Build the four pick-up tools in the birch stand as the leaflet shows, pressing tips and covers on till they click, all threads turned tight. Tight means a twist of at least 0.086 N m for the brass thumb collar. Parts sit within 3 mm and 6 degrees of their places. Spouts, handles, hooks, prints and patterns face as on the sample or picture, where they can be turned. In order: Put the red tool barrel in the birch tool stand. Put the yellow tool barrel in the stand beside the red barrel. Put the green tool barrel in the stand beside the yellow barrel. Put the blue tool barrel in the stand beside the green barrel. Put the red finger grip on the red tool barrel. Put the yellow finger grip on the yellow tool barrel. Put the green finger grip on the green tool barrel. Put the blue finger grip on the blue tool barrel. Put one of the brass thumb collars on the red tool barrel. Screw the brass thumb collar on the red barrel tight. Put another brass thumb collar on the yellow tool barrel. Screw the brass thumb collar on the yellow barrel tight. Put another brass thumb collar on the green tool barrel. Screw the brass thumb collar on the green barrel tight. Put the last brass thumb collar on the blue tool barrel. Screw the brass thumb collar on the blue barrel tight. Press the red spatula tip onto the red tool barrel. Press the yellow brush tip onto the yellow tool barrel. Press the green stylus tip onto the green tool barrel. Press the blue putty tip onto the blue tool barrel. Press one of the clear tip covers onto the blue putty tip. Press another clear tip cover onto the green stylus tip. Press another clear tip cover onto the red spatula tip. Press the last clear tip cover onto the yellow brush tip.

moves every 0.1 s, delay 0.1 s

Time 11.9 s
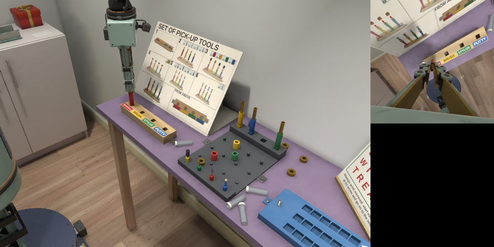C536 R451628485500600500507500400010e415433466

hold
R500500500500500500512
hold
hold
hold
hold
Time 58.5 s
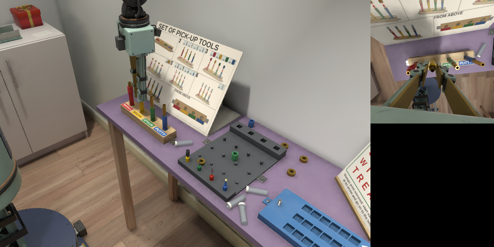C536 R461630473499600500545500411031e422435457

hold
hold
hold
hold
hold
R500492500
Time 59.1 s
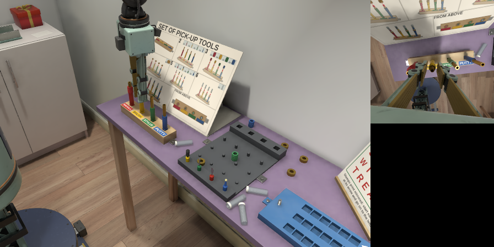C536 R461630473499600500545500411031e422435457

R501482500
R502468499500499499500
R505461496500498500500
R514464489500496500500
R526476482500493501500
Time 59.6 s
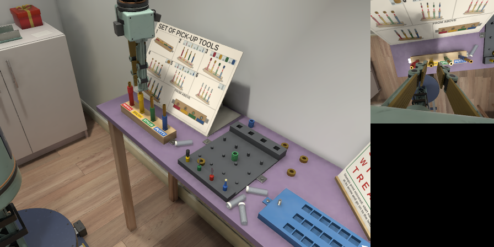C536 R463616472500600500547500412031e413428453

R537492475500490501500
R543504470500488500500
R545513468500487500500
R545515468499487499500
R545517468499487498500
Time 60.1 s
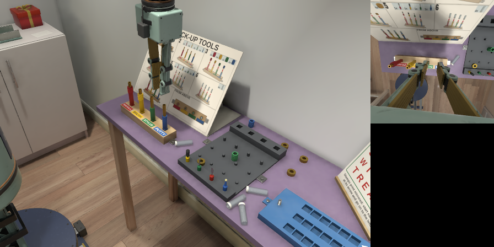C536 R483615458498600501563502422031e420430443

R544518468499487498500
R544519469499488498500
R544519469499488498500
R544520469499487498500
R544520469499487498500
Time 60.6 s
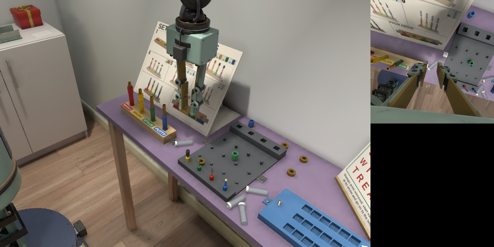C536 R505624442498600501579503439031e437442434

R544521469499487497500
R544520469499488497500
R543521470499488497500
R541521471499488498500
R536520475499489498500
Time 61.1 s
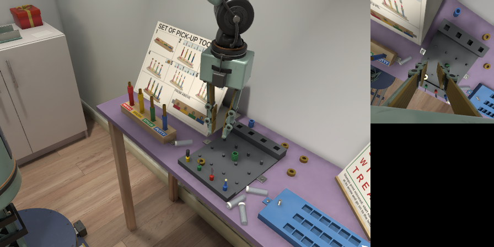C536 R528634426498600501591502458031e452457425

R529519479499492497500
R518516487499495497500
R509513493499497498500
R504507498
hold
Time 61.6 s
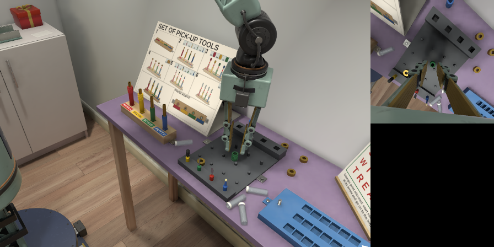C536 R538641419499600501595501469031e461468419

hold
hold
R500507500
R499512500
R499516500
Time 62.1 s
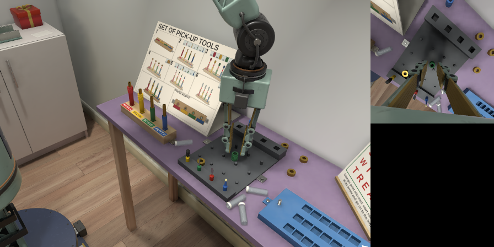C536 R538643419500600500595500469031e462468420

R500515500500500499500
R500512500
R500510500
hold
hold
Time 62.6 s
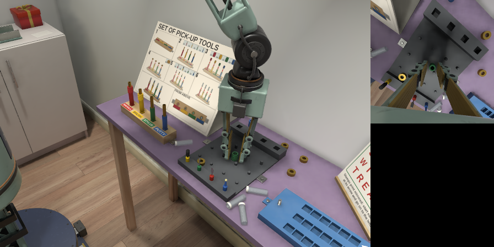C536 R538650419500600500595500469031e464473420

hold
R500500500500500500469
hold
hold
hold
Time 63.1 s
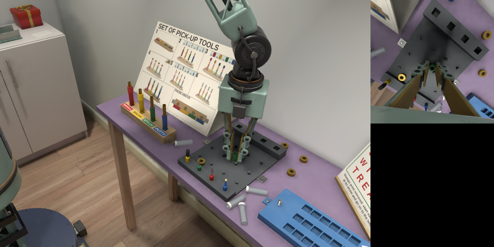C536 R538650419500600500595500469019e465473420

hold
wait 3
R499493501
R496484502
R487472508
R477467515
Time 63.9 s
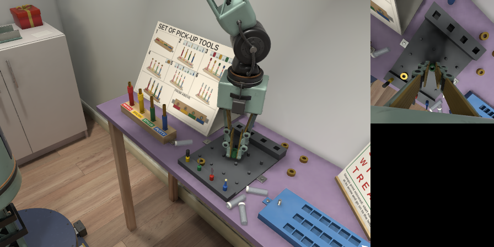C536 R537646419501600500595499469018e463470420

R468466521
R463470524
R459475526
R458476527
R457478527
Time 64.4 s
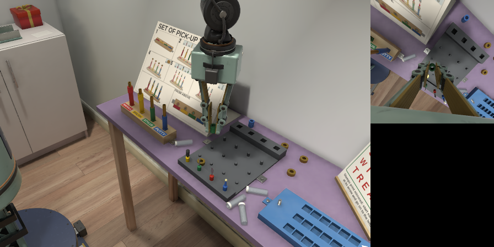C536 R519630431503600500595497469018e448453427

R458479527
R457479527
R456480527
R456481528
R456483528
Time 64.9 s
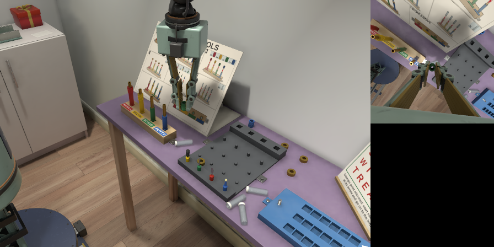C536 R497619445503600500595497469018e431438435

R456486528
R458490527
R464498524
R471506519
R482511512
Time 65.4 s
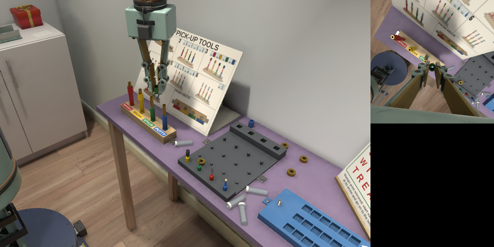C536 R476614458502600499595498469018e416428443

R491510506
R497506502
R499503500
hold
hold
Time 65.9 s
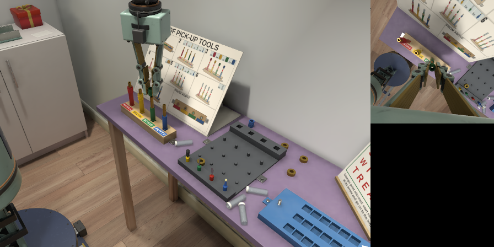C536 R473617460500600500595500469018e417429445

hold
R500502500
R500505500
R500506500
R500506500
R500505500
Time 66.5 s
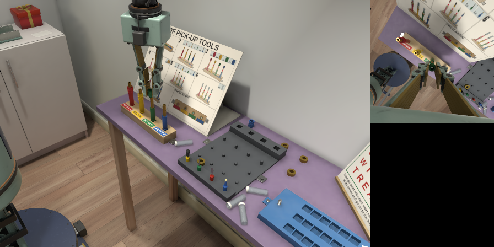C536 R473619460500600500595500469018e419430446

R500505500
R500503500
hold
hold
R500506500
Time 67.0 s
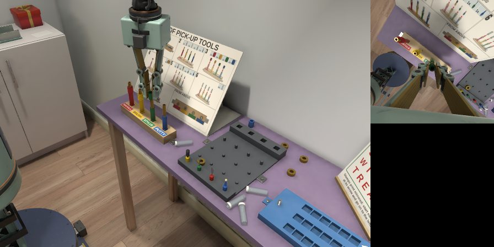C536 R473621460500600500595500469018e420431446

R500512500
R500518500
R500518500
R500515500
R500510500500500499513
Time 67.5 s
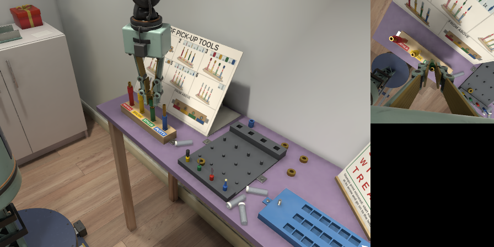C536 R473628460500600500595500469018e425435448

R500505500
hold
hold
hold
hold
R500491500
